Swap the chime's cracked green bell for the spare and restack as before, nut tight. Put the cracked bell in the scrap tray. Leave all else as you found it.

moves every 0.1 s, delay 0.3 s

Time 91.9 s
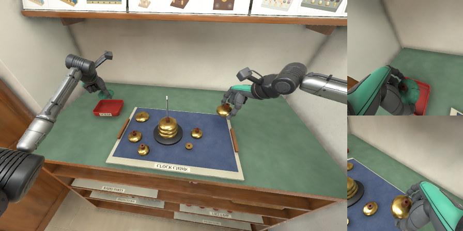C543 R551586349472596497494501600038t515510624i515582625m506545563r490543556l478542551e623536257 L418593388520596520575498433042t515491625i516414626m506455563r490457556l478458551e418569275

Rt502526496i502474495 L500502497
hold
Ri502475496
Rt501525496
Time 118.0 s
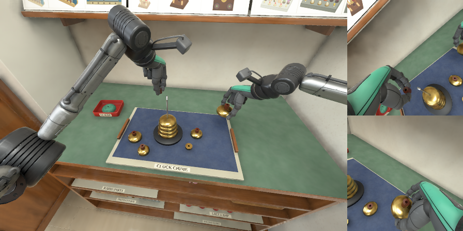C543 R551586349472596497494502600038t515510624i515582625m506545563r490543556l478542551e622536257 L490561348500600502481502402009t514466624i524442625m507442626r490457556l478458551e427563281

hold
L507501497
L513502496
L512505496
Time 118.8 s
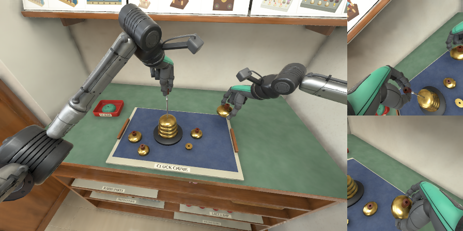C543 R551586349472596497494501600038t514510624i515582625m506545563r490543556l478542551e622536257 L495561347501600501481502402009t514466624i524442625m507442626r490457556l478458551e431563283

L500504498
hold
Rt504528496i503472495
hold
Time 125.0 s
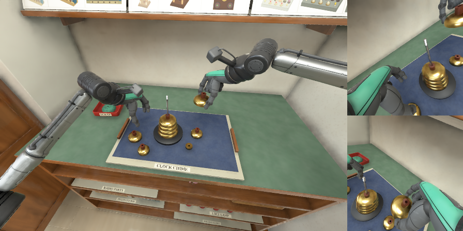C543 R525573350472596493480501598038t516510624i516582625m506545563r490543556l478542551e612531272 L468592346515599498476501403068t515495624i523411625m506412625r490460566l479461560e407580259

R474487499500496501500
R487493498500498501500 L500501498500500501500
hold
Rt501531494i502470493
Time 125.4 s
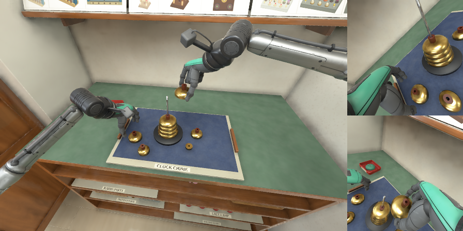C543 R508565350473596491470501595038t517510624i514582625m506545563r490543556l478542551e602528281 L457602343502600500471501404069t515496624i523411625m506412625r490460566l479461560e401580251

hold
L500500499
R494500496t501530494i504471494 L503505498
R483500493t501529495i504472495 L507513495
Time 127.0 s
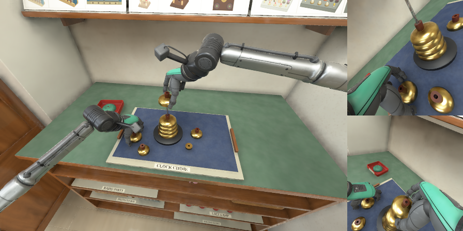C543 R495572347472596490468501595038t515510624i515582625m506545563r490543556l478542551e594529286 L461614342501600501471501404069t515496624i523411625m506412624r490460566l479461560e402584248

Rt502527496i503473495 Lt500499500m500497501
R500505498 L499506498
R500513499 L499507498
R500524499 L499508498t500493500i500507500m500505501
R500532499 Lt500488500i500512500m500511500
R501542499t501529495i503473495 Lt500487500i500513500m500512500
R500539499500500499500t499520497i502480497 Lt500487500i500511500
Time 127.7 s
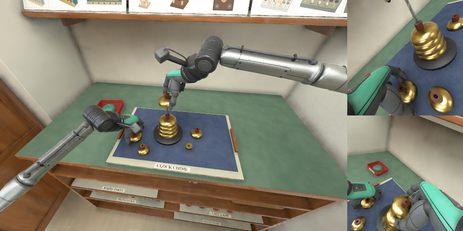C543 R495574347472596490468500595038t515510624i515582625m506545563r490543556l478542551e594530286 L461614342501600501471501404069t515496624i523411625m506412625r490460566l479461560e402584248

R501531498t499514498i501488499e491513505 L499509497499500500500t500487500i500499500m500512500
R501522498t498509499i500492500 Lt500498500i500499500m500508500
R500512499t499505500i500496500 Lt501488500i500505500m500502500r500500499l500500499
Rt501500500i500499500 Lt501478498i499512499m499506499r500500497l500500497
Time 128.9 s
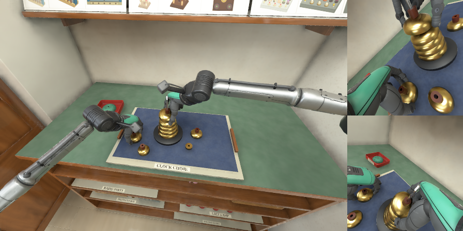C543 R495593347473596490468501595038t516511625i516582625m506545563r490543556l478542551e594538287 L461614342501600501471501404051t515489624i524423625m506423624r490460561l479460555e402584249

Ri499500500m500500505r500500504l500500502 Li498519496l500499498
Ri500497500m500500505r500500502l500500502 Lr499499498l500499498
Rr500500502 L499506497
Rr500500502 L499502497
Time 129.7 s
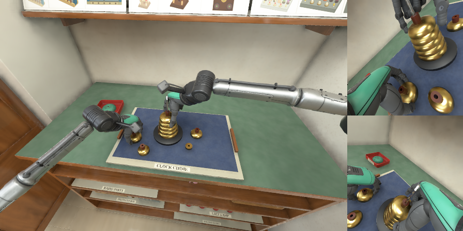C543 R495593346473596490468501595052t515501625i515593625m506544574r490541564l478540558e594538287 L461614342501600501471501404051t515489624i524424626m506423625r490459556l478459551e402584248

R500501498
hold
hold
R513495502 L500485499
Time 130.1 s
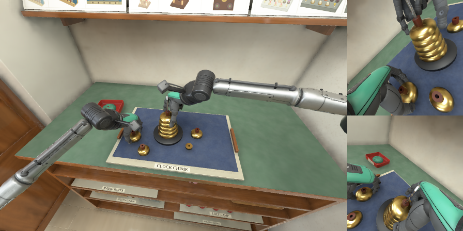C543 R495593346473596490468501595052t515501625i515593625m506544574r490540566l479539559e594538287 L460612341501600500471501404051t515489624i524424626m506423625r490457556l478459551e402583249

R526490506t500502500i500497500 L501470499
R537487508t500504500i500495500 L507455501500499500500
R538491506i500495500 L516451502500498500500
R537501502501498495500t500504500i500496500e510498493 L524449506500497500500
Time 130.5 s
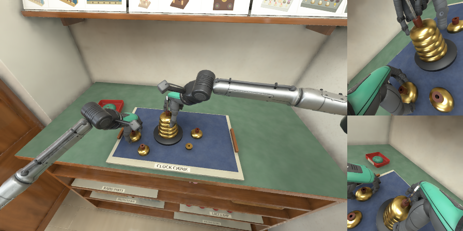C543 R497592347473596490468501595052t515501625i515593625m506544574r490540566l478539560e595538286 L461610341501600500471500404051t515489624i524424626m506423625r490457556l478459551e402583249

R534515496503497489500t499500500i500499500 L529452508500497500500
R534526492505495485500t500507500i500492500m500500499r500500499l501500499 L532454509500497500500
R535532489506495484500t500501500i500499500m500499500r501500500l501500500 L532454509501497500500
R532530489505496485500t501505500i500494500 L533453509501497500500
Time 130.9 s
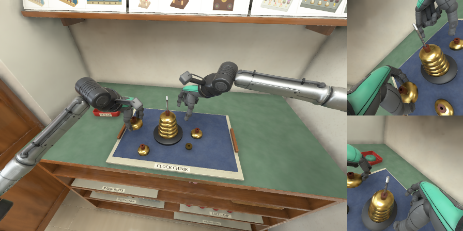C543 R511589350475596491468501595046t515505625i515588625m506544574r490540566l478539560e603536280 L466591343501600500474501404051t514489624i524424626m506423625r490457556l478459551e406579259

R524524491504497488500t500499500i500503500m500500501r500500501 L532455508
R513513495 L526462506500498500500e529471526
L519473504501498500500
R500501498 L510485502
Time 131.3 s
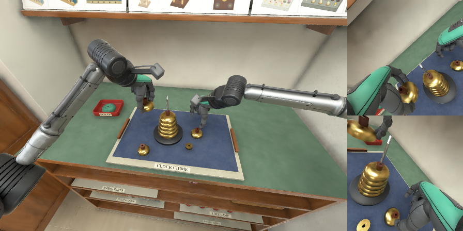C543 R526600348495600497462501592040t515508625i515584625m506543574r491540566l479539559e609537275 L478572347501600501478501403051t514489624i524424626m506423625r490457556l478459551e418571273

hold
L500499499500500500500
L499500498
hold
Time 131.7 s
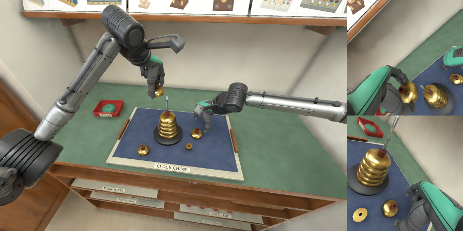C543 R529603347501600499461501592042t515508625i515586625m506544575r490540566l479539560e610538274 L487561350501600501480501402051t515489624i524424626m506423625r490457556l478459551e426563281

Ri500501500
Rt500495500i502506501m499501511
Rt500488500i505513500m498510531
Rt500484499i506514500m499538547
Rt500485498i506513498m501559539
Ri504508498m502546520
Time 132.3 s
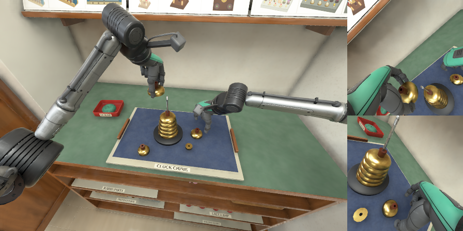C543 R529603347501600499461501592044t515507625i516587626m506544576r490540566l479539560e610538274 L487560350501600501480501402051t515489624i524424626m506423625r490457556l478459551e426563281

Rm502530503
Rm500512500
Rm500507500
hold
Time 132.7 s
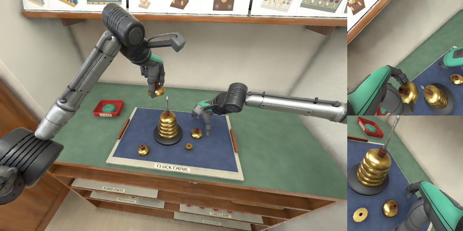C543 R529603347501600499461501592095t515489623i523604625m506595626r490540566l479539560e610538274 L487560350501600501480501402051t515489624i524424626m506423625r490457556l478459551e426563281

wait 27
R496509495t500510502i500491502m500496500 L512500496
R492518493500499499500t500515502i500485502m500490500 L522501493
R492526493t500516501i500485501m500489500 L526505492
R495525496t500511500i500489500m500489500 L520511494
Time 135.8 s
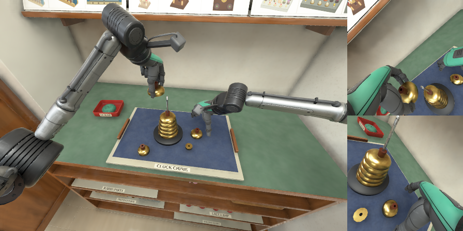C543 R529603347501600499461501592096t515488623i523606624m506606626r490540566l479539560e610538274 L487560350501600501480501402051t515489624i524424626m506423625r490457556l478459551e426563281

R498521497t500503500i500497500m500489500e489508510 L511516496
R499514497t500503500m500500499 L504517497
R500509498t500510500i500496500m500498500r500500499l500500499 L500515498
R500508498t500502500i500499500m500498500l500501500 L500512498
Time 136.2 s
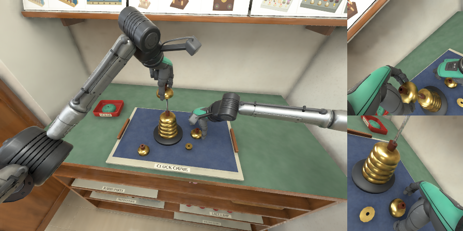C543 R526612345501600499460502592072t515505625i523589626m506595626r490540566l479539560e607542276 L495562348501600501480501402051t514489624i524424626m506423625r490457556l478459551e431563282

Rt500503500m500496500
R501505497t501513499i500493500m500489499r500500498l500501498 L500503498
Rt500496500i500499500m500495500r500500501l500499500
Rt500495500r500500501l500499500
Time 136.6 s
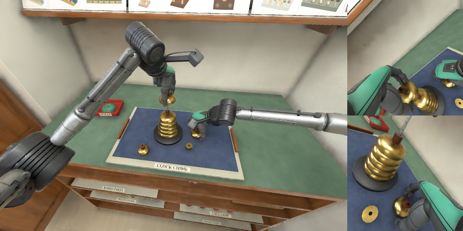C543 R526615345501600499460501592063t515511625i523587626m506591625r490540566l479539559e607542277 L496568348501600501480501402051t514489624i524424626m506423625r490457556l478459551e431567281

Rt500493500
Rt500492499m500502500
Ri501500499 L501501498
R501507497t500495499m500502500 L501507498
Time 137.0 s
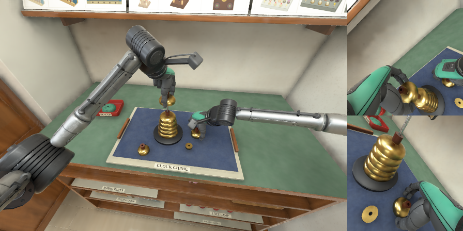C543 R526615346501600499460501592058t515512625i523586626m506584625r490540566l479539559e607542277 L496569348501600501480501402051t514489624i524424626m506423625r490457556l478459551e431567281

R501508498t500503500i500498499m500498500 L500514499
Rt500510501i500492501m500492501 L499517499499500496500
Rt500514501i500487501m500488501 L499517499498500493500
R501508497t500514501i500487501 L499525499496500489500
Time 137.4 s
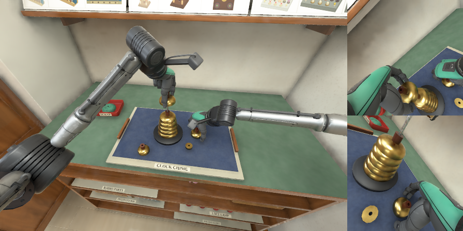C543 R526616346501600500460500592066t515505624i524586625m506585625r490540566l479539559e607543277 L496570348501600501480502402051t514489624i524424626m506423625r490457556l478459551e431568280

R501509497499500500500t500512500i500489500m500488500 L499529499496500487500i498520495m501511497
Rt501511500i500494500m500494500 L498523501497500487500t503473494i498520495m501510497
Rt501500500i500493500m500501500 L499518501498500490500t502476495
Rt501504500i499496499m500496499 L500516501i498521495
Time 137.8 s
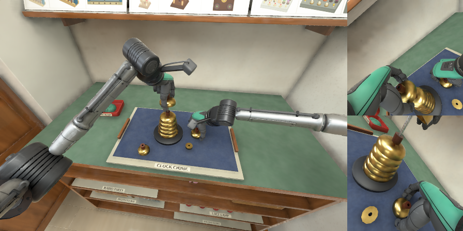C543 R526615346501600500460500592053t514510625i524578626m506578626r490540566l479539559e607543278 L496576348509600499480501402040t514482624i523427625m506427624r490457556l478459551e429573278

Rt502515498i499490498m500491497r500500498l500501498 L501512502t502486498i499513497m500503500
Rt503527495i498485496m499486495r500500497l501500497 L501508502499500500500t501500500i500501500m500496501
Rt503530494i499486497m499486495l501501497 Lt500506501i500494501m500493502
Rt503532494i499486497m499484495r500500497l501501497 Lt499507500i500493501m500493501
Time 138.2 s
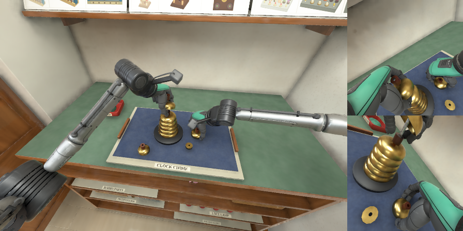C543 R526615346500600500460500592050t514510625i524576626m506574626r490540566l479539559e607543277 L496583347523597497480502402023t514473622i523434624m507436622r490457556l478459551e426579272

Rt503531494r500500497 Lt499505501i500493501m500494501
Rl500500498 Lt500504500i500495500m500495500
Rr500500497l500500498 Lt500507501i500492500m500492501r500501501l500501501
Lt501515501i500486500m500487501r500501502
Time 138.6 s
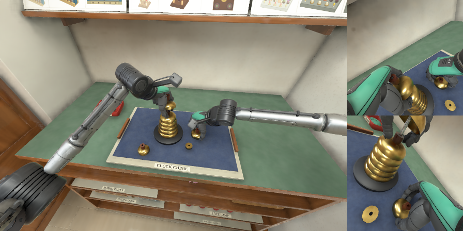C543 R526616346501600500460501592045t514511624i524572625m506571625r490540563l479540556e607543277 L496585348523597497480502402032t514478623i523431625m507430623r490457556l478458551e425580271

Rr500501497l500501498 Lt502520501i500485500m500486501r500502506l500502505
Lr500501504l501501504
Lt501506500r500502507
Rr500501498l500501499 L500501500t500497500m499498500r500501505l501500504
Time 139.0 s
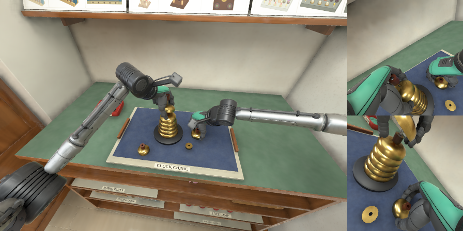C543 R526616346501600500460501592045t514511624i524571625m506571625r490540559l479540553e607543277 L496584348523597497480501402051t514487624i523421625m507421625r490458557l478459552e426580271

R501507497
R501504497 Lr500500502l500501503
R501499498r499501499l500500499
R501495498t502532493 Ll500500501
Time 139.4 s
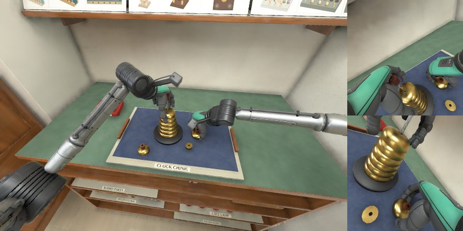C543 R526616346501600500460501592045t514511624i524571625m506571625r490541557l479541552e607543277 L496584348523597497480501402074t515500624i523411625m507411625r490460564l479460556e426580271

R501492498
R500493497
hold
R500500498
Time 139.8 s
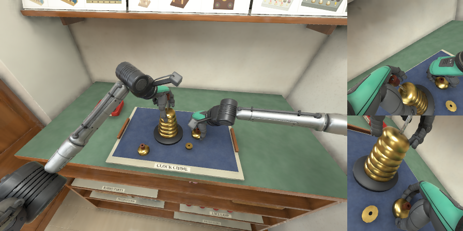C543 R526615345501600499460501592045t514512624i524571625m506571625r490542556l478542551e607542276 L496584348523597496480501402071t515497624i523411625m506411625r490460566l479461559e426580271

hold
hold
L498490498
Rt501531494i498486497m500484494r500501500 L496479498
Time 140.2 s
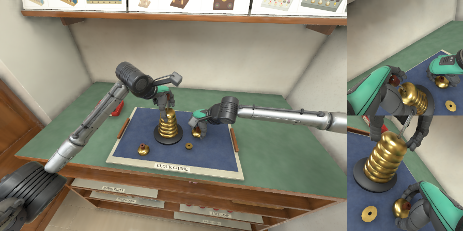C543 R526613345501600500460501592044t514512624i524572625m506572625r490542556l478542551e608542276 L496584348523597496480501402071t515497624i523411625m506411625r490460566l479461560e426580271

L494467498499500499500e503481514
L493463498
L494465499
L497475498
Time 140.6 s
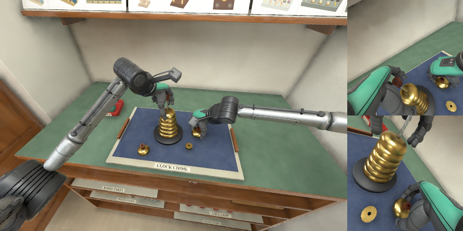C543 R526613345501600499460501592044t514512624i524572625m506572625r490542556l478542551e608542276 L496580348523597497480501402071t515497624i523411625m506411625r490460566l479461560e426578272

L503488497
L508498496
L507503496
hold
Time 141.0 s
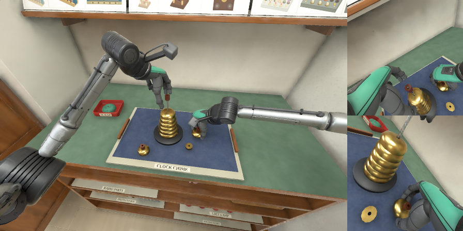C543 R526613345501600499460501592045t513512624i524571625m506571625r490543556l478542551e608542276 L493568348524597495480500402071t515497624i523411625m506411625r490460566l479461560e426572276

hold
hold
Rt502527495i499489498m500486495 Lt500493500i501507500m500506500
Rt502524496i499491498m500487496 Lt500487500i501512500m500511500
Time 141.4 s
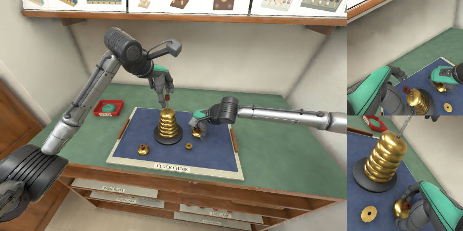C543 R526613345501600499460501592045t513512624i524571625m506571625r490543556l478542551e608542276 L496567347524597495480500402071t515497624i523411625m506411625r490460566l479461560e427571277

Rt501522497m500488496 Lt500487500i500513500m500512500
Rt501520497i499492498 Lt500488500i500513500m500512500
Rt501519498i499493499m500489497 Lt500490500i500505500m500510500
Lt500498500i500504500m500504500
Rt501518498m499490497 Lt500498500i500502500m500503500
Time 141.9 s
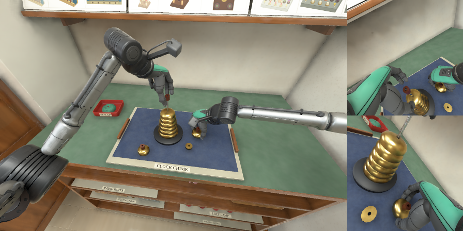C543 R526613345501600499460501592045t513511624i524571625m507572626r490543556l478542551e607542276 L496567347524597495480500402048t515485624i524423625m506421625r490460566l479461560e427572277

Lt500501500i499500500m501500500
Lt500496500i500501500m500503500r500500499l500500499
Rt502517498i499494499 Lt500499500i500501500m500501500r500500501l501500500
Lt500497500i500501500r499500500
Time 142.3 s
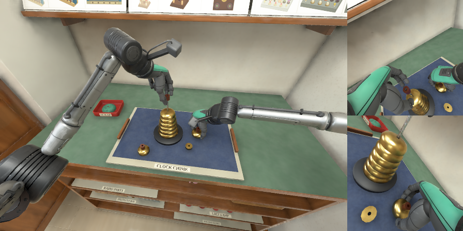C543 R526613345501600499460501592045t513511624i524572626m507572626r490543556l478542551e608542276 L495567347524597495480500402036t515480624i524428625m506428625r490460566l479461560e427572277

Lt500492498i500504499m500503499r500500499l500500499
Rt501517498 Lt500496500i500504500m500504500r500499500l500500501
Lt500497500r500500501l500500501
Lt499499501i500502501m500503501r500500501l500500501
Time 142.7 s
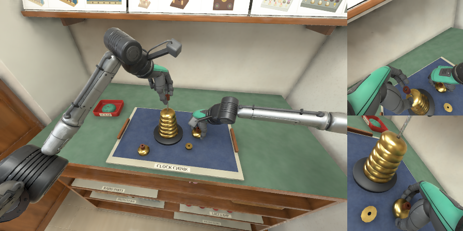C543 R526613345501600499460501592046t514511624i524572626m506572626r490543556l478542551e608542276 L495567347524597495480500402033t515477624i524429625m506430625r490460566l479461559e427572277

Lt500498501i500503501m500504501
Lt500497500i500504500m500504500
Lt500496500i500506500m500505500
Lt500495500i500506500m500506500
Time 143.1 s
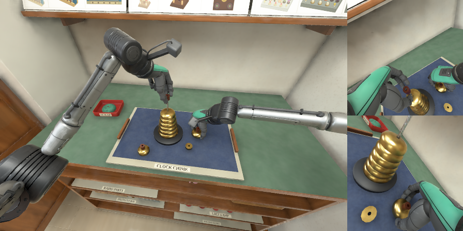C543 R526613345501600499460501592046t514511624i524572626m506572626r490543556l478542551e608542276 L495567347524597495480500402024t515473624i524433625m506434625r490460566l479461560e427572277

Li500505500
Lt500496500i500506500m500500499
Lt500499500i500502500m500502499
Lt500494498i499504499m500505498r500500499l500500499
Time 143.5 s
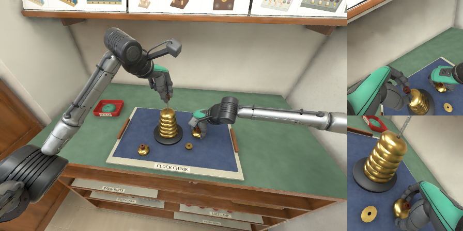C543 R526613345501600499460501592046t514511624i524572626m506572626r490543556l478542551e608542276 L495567347524597495480500402014t515468624i524439626m506440626r490460566l478461560e427572277

Lt501490497i499505498m500507498r500500497l501500497
hold
Li499505498r500500497
Lr500500497l501500497
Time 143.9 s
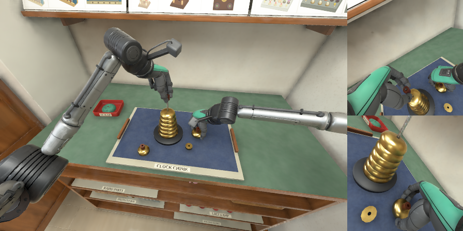C543 R526613345501600499460501592046t514511624i524572626m506572626r490543556l478542551e608542276 L495567347524597495480500402011t515467624i524441626m506440626r490460566l478461559e427572277

hold
Lr500500497
L500501498r500500497l500500498
L500506498
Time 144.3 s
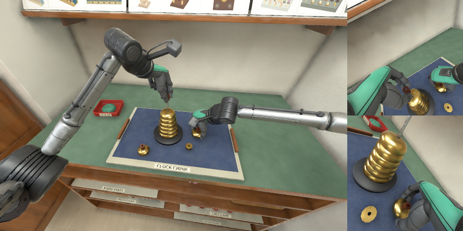C543 R526613345501600499460501592046t514511624i524572626m506572626r490543556l478542551e608542276 L496567347524597495480500402011t515467624i524441626m506441626r490460562l479461556e427572277

L500513498r500499497l500500498
L500525498t501490497l500499498
L500534498t500489496i499505498m500506497
L499529498t500495498m500502499r499499499
L499520498t499500500i500499500m500501500
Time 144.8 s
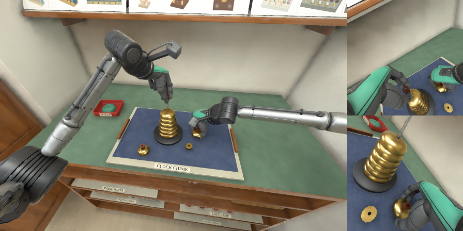C543 R526613345501600500460501592046t514511624i524572626m506572626r490543556l478542551e607542276 L496569347524597496480501402010t516466624i524442625m506441625r490460559l479461553e427572276

R500500498 Lt500501501m500499501r500499500
Rt500517498 L501505499m500498501r501501500
Lt500502500i500499500m500497501
Lt500502500i500498500m500496501
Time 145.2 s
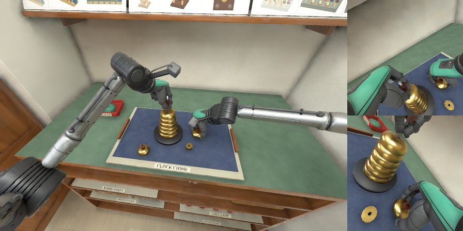C543 R526613345501600499460501592046t514511624i524572626m506572626r490543556l478542551e608542276 L495579347524597495480500402000t516459622i523445624m506447623r490459557l479460552e425578272

Lt500503499i500497500m500494501
Lt500507501i500493501m500489502r500500502l500501502
Lt500512501i500488501m500482502r499500504l501502503
Lt499511502i501489501m500481503r499501504l500501505
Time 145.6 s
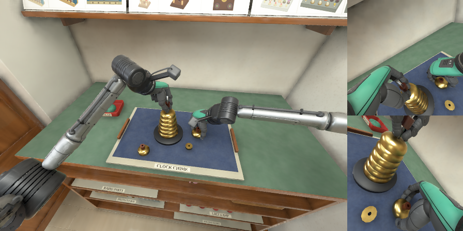C543 R526613345501600499460501592046t514511624i524572626m506572626r490543556l478542551e608542276 L495580347524597495480500402001t516461623i523444624m506446623r491460557l479460552e425578272

Lt499508501m500483502r499499505
Lt499505500m500493501r500500504l500500502
Lt500503500i500499500m500502500r500499503l500500502
Lm500506500r500500502
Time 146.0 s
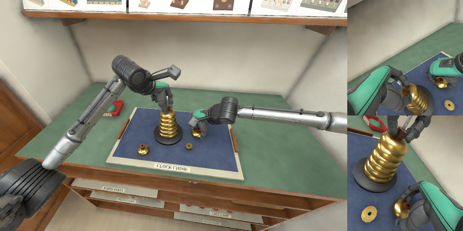C543 R526613345501600499460501592046t514511624i524572626m506572626r490543556l478542551e607542276 L496580347524597495480500402025t516472624i523433625m506431624r490460560l479461555e425578272

Lr500500502l500500502
hold
L500500498m500502500
hold
